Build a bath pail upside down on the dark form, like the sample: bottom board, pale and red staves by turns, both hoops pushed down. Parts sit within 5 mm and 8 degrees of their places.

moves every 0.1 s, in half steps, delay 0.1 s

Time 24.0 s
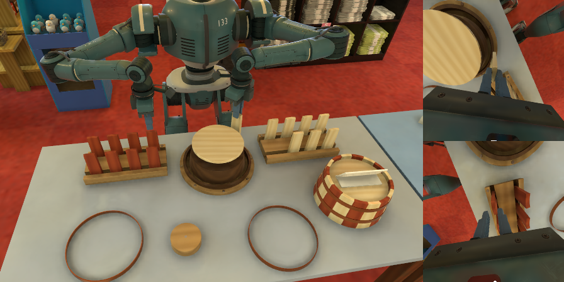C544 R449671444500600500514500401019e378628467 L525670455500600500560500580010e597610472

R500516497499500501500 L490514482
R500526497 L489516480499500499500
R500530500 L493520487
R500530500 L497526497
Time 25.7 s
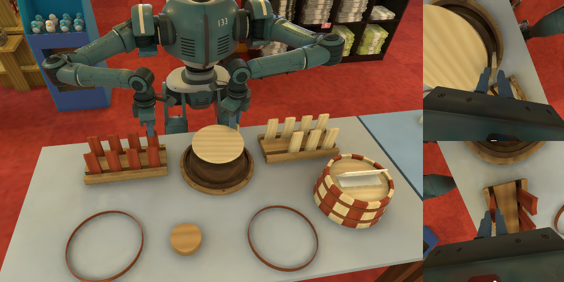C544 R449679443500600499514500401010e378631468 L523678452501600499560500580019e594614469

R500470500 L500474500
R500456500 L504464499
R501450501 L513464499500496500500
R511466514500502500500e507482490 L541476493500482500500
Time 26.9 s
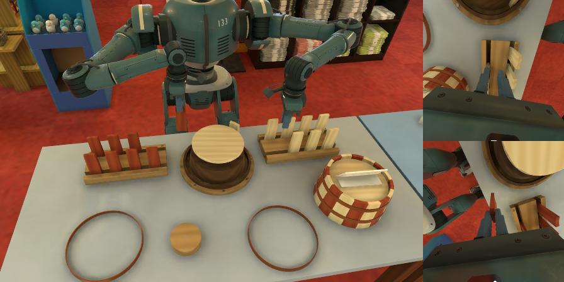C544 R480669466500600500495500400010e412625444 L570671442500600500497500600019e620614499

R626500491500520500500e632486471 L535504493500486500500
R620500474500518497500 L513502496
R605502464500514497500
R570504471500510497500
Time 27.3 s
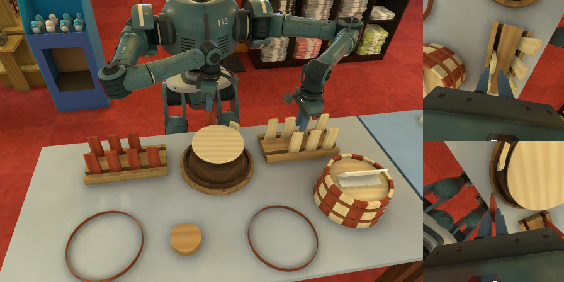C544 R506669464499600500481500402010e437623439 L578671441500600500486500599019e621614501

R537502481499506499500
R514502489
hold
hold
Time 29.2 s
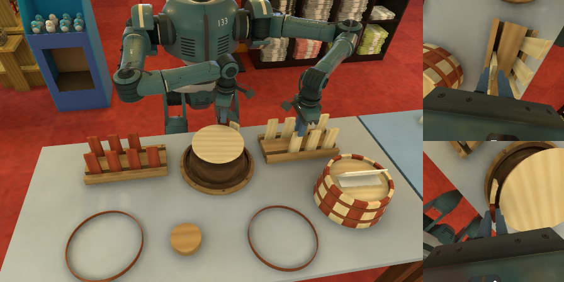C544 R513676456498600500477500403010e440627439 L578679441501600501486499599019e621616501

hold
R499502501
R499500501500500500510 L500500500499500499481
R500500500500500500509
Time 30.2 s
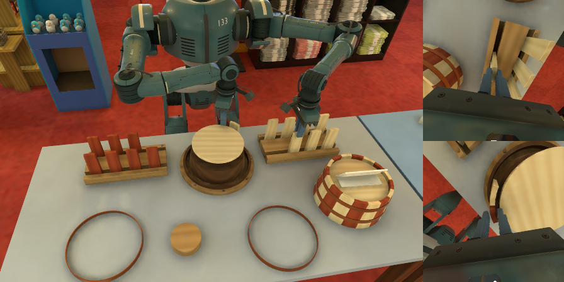C544 R513677456499600500477500403019e440627439 L578679441501600500486500599010e621616501

R497468500 L496420501
R487466498 L487384504
R460478494500496500500 L460370511501500501500e486450486
R431492487500490500500 L429378519e476446470
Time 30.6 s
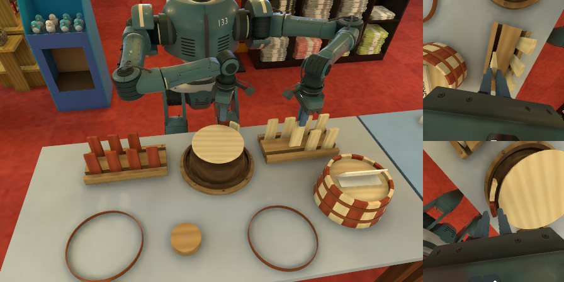C544 R511671456499600500477499403019e436624439 L576660441501600500486500599010e620609500

R400498481500486500500 L395414527e466448457
R379500476500484500500 L371454534
R369502475500482500500 L361482536
R366500475500482500500 L360496537501498501500
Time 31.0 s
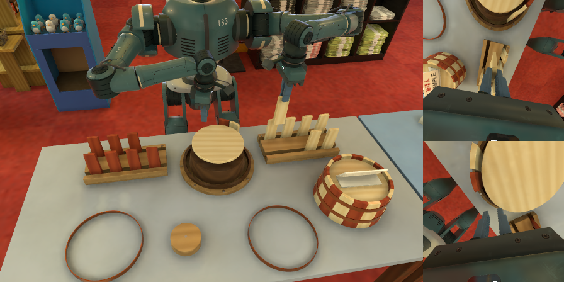C544 R488670452499600499488499401019e410625444 L552644448501600500486500599010e610599488

R366500475500482500500 L360502537
R366500475500482500500 L360502537500498503500e410464431
R364500473500482500500 L361502536
R367502476501482501500 L371502534
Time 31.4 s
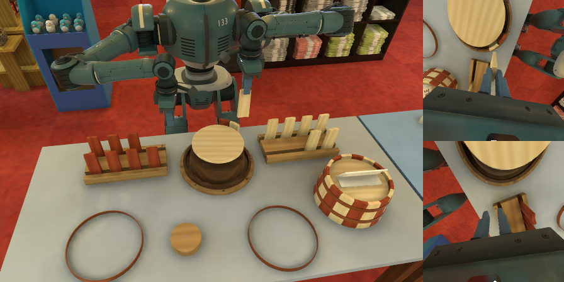C544 R459670446500600499501499400019e382624463 L522644456501600500484500599010e591592473

R380502478501484501500 L399502526
R400502481500488500500 L431506518500498503500
R435502488500492500500 L463534508
R468500493499494501500 L487566501
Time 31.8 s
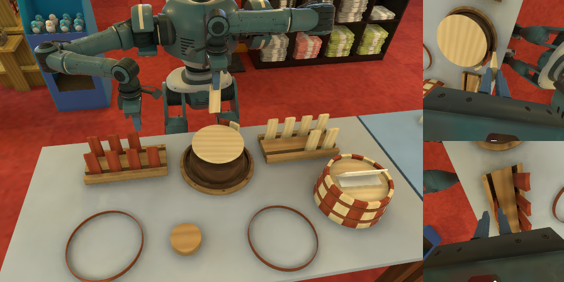C544 R435671442501600500512500401019e369623480 L503645461500600500483500599010e577590466

R490500496 L500596497500500500500
L501608499e496542482
L500586500e494534486
L500552500
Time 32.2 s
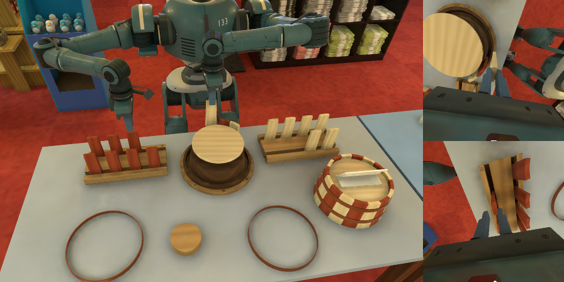C544 R433671441500600499514499401019e368623481 L502665461500600500483500599010e576599463

L500524500
R500500500
hold
hold
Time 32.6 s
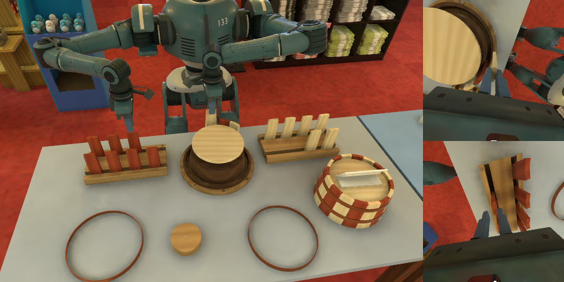C544 R433671441500600499514499401019e368623481 L502670461500600500483500599010e575601462

hold
hold
L500498497
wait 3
R500502500 L501504493
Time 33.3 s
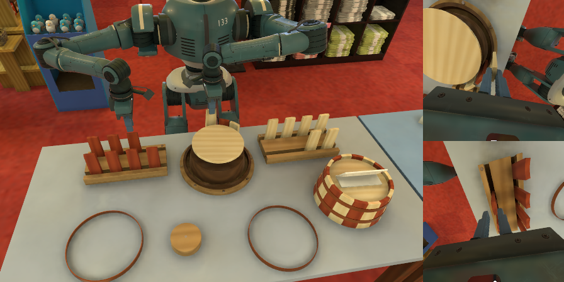C544 R433671441500600499514499401019e368623481 L502670461500600500483500599010e575600462

R499506499 L503510486500502500500
R500516497 L503514480499502499500
R500524497501500501500 L504518479499502499500
R500530500 L503522486
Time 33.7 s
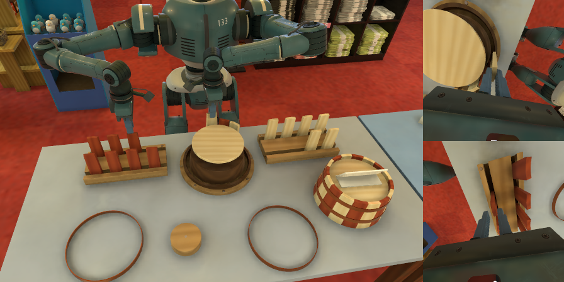C544 R433674441500600500514500401019e369624481 L503673457501600500485500599010e575602462

R500530500 L501526496500502500500
R500522500 L501522501500504500500
R500514500 L501516501
hold
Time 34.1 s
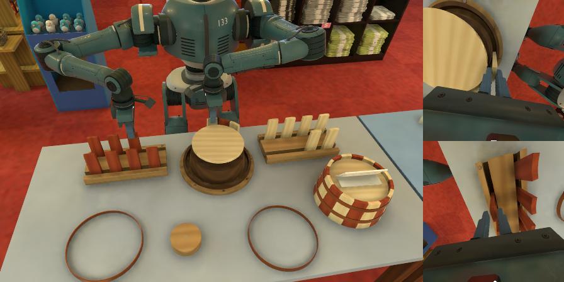C544 R433679441499600500514500401019e369625481 L503677457501600500487500599010e575605461

R500502500 L500504500
R500500500500500500481 L500500500500500500510
L500500500500500500509
hold
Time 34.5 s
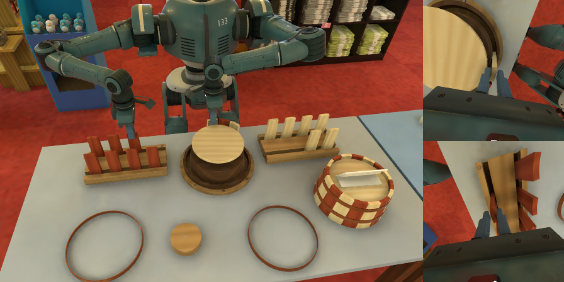C544 R433679441499600500514500401011e369625481 L503678457501600500487500599019e575605461

hold
hold
hold
R500496500 L500498500
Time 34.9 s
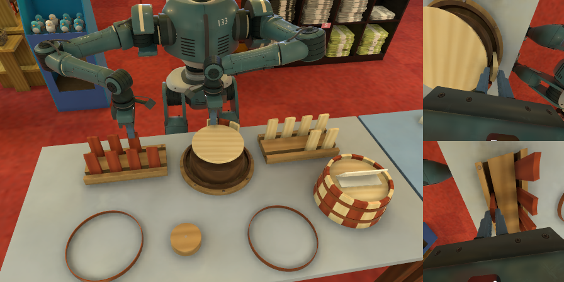C544 R433679441499600500514500401010e369625481 L503678457501600500487500599019e575605461

R500482500 L500488500
R500462500 L501476501
R504432501 L504466501
R514410503500498500500e507474482 L513464502
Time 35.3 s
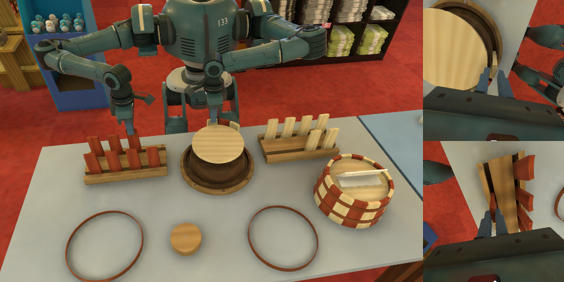C544 R433671441500600500514500401010e369624480 L503673457501600500487500599019e576603462

R544422510501490499500e523476458 L541476502
R578450519501484499500e540486435 L575490502
R614476531500476500500 L612500505
R638492538500470500500 L636500507
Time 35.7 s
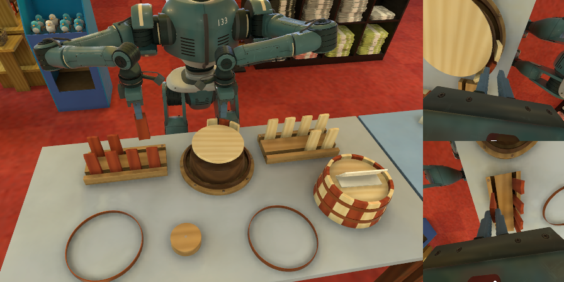C544 R448658445500600500525500403010e378620467 L518670457500600500487500599019e591602469

R651502542501468499500 L646500508
R650508541501470499500e632488406 L647500510e611516616
R634528537500472497500 L648500508e595518625
R613546532499476499500 L646502508
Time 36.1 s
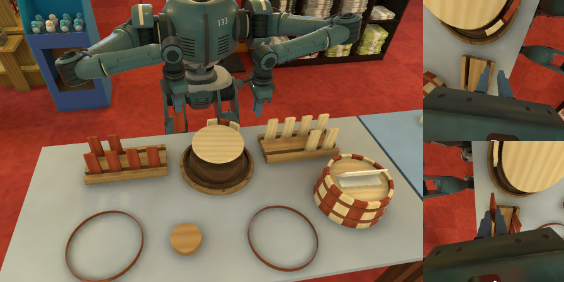C544 R479661454499600500546500411010e405619446 L550670459500600500487500599019e616606493

R575548522500484497500 L631504508
R538540510500492497500 L610506507
R513522502 L572504502
R503508500 L538504502
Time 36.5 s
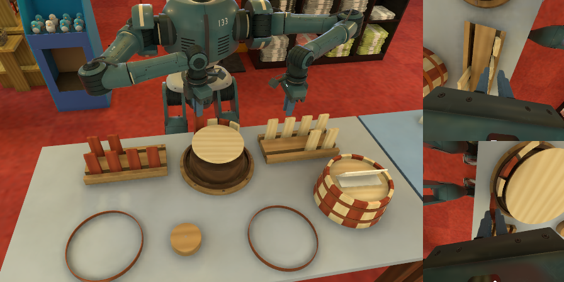C544 R490669457500600500553500415010e416622442 L572671461500600500487500599019e625611511

L514502500
L504502499500498500500
hold
L500500500
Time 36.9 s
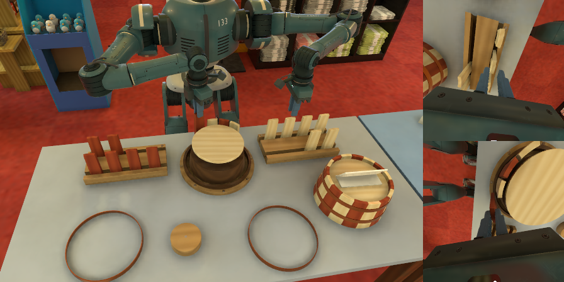C544 R490669457501600500553500415010e416623442 L575671461500600500486500599019e626613515

hold
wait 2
R504504493500500503500 L499502499
R507510487 L499506499
R511514483500498503500 L500516500
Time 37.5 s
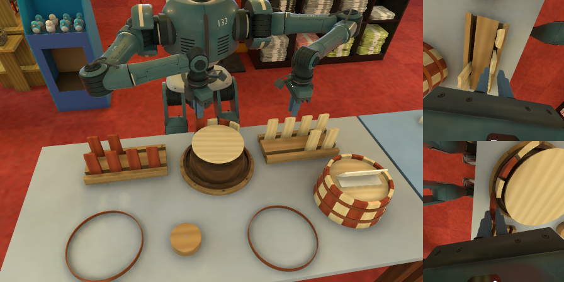C544 R491670455499600500553500415010e417623442 L575672460500600500486500599019e626613515

R514518483499498501500 L500524500501502499500
R510522490499502501500 L500530500
R504526499 L500530500500500500500
R501524501 L500522500
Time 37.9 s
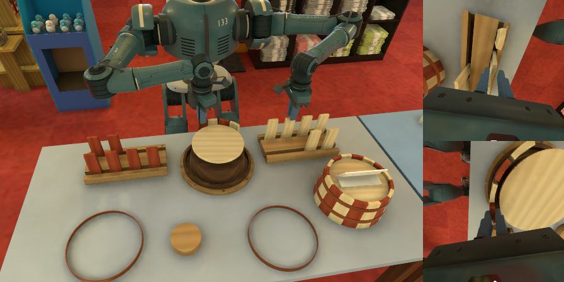C544 R493675453498600500553501415010e419626441 L575678460501600500487500599019e626614514

R500516500500502500500 L501512501
R500508500 L500506500
hold
hold
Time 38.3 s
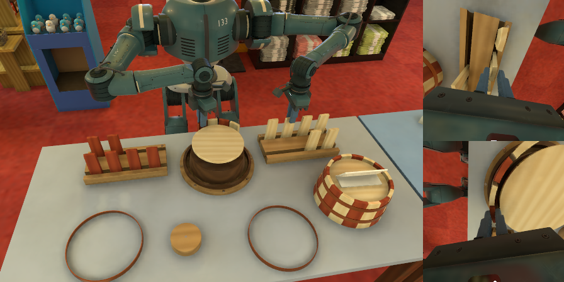C544 R493677453498600500552501415010e419627442 L575679461500600500487500599019e626615514

R500500500500500500510 L500500500500500500481
R500500500500500500509
hold
hold
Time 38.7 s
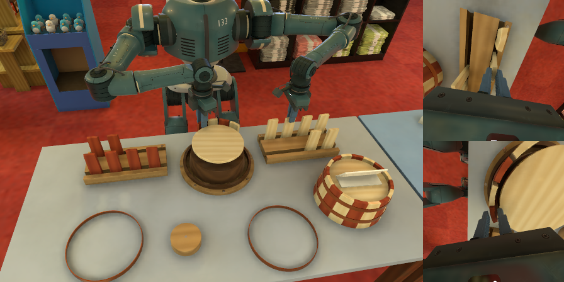C544 R493677453498600500552501415019e419627442 L575679461500600500487500599010e626615514

hold
hold
hold
R500488500 L500484500
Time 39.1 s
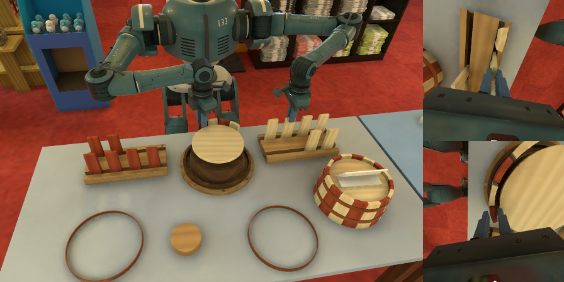C544 R493677453498600500552501415019e419627442 L575679461500600500487500599010e626615514

R500478500 L500462500e499484501
R499468501500502500500 L500420500e500470508
R494466500500508500500 L499386501
R479478496500528500500 L496370501
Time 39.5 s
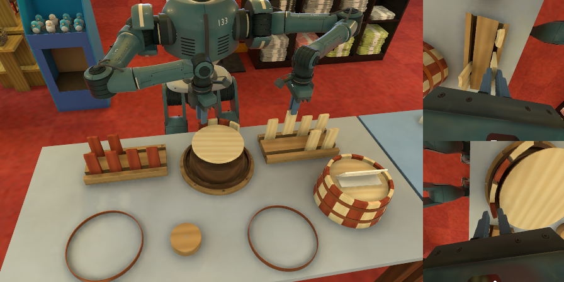C544 R493671453498600500550501413019e419624441 L575664461500600500486500599010e625610515

R462492493500550500500 L486376500500498500500
R444500488500572500500 L456412495500490500500
R432500488500588500500 L427454491501482499500
R427500485500596500500 L394484484501474499500e455448418
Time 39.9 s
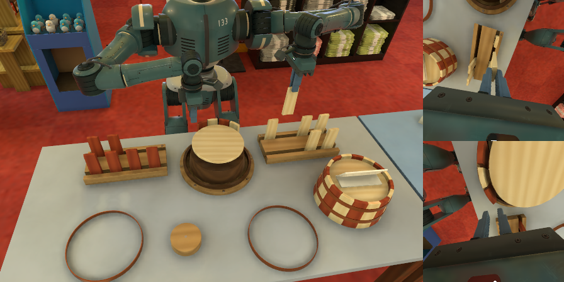C544 R481670451499600500501500400019e407624445 L566644460501600500479500598010e621601508

R427500485500600500500 L370496482500468500500e437442405
R425500487500600500500 L359502482500464503500e422444400
R425500487500600500500 L356502482500462503500e408450403
R427500485500598500500 L357502480500464503500e393456409
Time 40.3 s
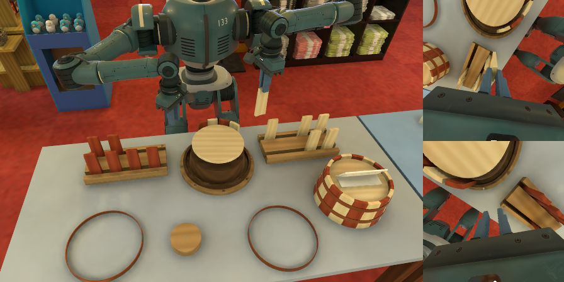C544 R465670448500600500433500426019e390623455 L537644456501600500455500589010e604589487

R427502485501598501500 L357502480499464501500e383462418
R427500485500600503500 L355502480499464501500e375468430
R425500487499598501500 L355502480499464501500e370474442
R425498487499598501500 L360502480500464503500e369482455
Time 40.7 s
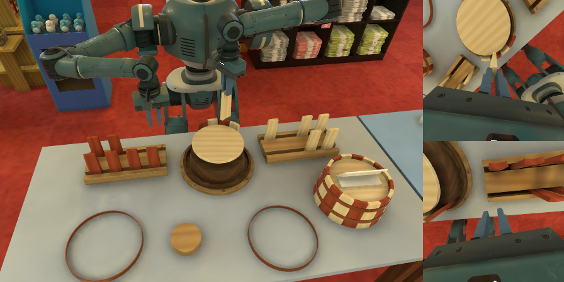C544 R449670445500600500400500491019e377623468 L506644452501600500433501574010e577582471

R427500485500598500500 L369500483500466503500
R427500485500598500500 L397502486499474501500
R427500485500598500500 L428508489499482501500
R427500485500600503500 L463534491499490501500
